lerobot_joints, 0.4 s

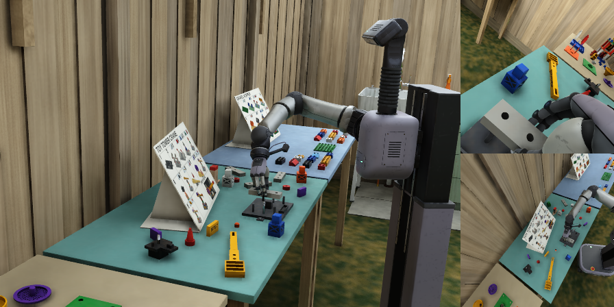R joints 106 43 65 106 -61 -38 -13, 448 9 89, -22 10 -97, 44 90 0, 27, tips 13 18 105, 19 57 105, 5 57 105, -9 36 47. Torso joints 659. Base. Camera 743 1694 651, -10 -96 -25, -100 9 4
{"j1.pos": 105.5, "j2.pos": 42.5, "j3.pos": 64.8, "j4.pos": 106.0, "j5.pos": -60.6, "j6.pos": -38.3, "j7.pos": -12.7, "grip.pos": 33, "thumb_x.pos": 12.9, "thumb_y.pos": 17.7, "thumb_z.pos": 104.6, "index_x.pos": 19.2, "index_y.pos": 56.9, "index_z.pos": 105.4, "middle_x.pos": 5.0, "middle_y.pos": 57.0, "middle_z.pos": 105.0, "ring_x.pos": -8.7, "ring_y.pos": 36.2, "ring_z.pos": 47.1, "t1.pos": 658.7, "forward.pos": 0.0, "left.pos": 0.0, "turn_left.pos": 0.0}

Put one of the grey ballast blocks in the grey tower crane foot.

{"j1.pos": 103.9, "j2.pos": 42.1, "j3.pos": 63.8, "j4.pos": 105.1, "j5.pos": -61.2, "j6.pos": -36.7, "j7.pos": -13.8, "grip.pos": 15, "thumb_x.pos": 14.7, "thumb_y.pos": 38.0, "thumb_z.pos": 99.5, "index_x.pos": 18.8, "index_y.pos": 46.6, "index_z.pos": 102.7, "middle_x.pos": 4.7, "middle_y.pos": 47.3, "middle_z.pos": 101.3, "ring_x.pos": -8.6, "ring_y.pos": 36.3, "ring_z.pos": 47.2, "t1.pos": 658.8, "forward.pos": -0.1, "left.pos": 0.0, "turn_left.pos": 0.0}
